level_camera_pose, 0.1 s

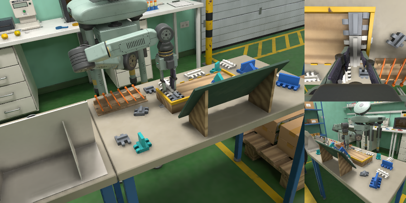R 20 539 1047, 1 100 0, -92 0 -40, 33. Base. Camera 1462, -5 51 86, 99 10 0
R505635512501600500408500460033 B500500500

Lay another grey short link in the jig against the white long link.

R503629509501600500406500465033
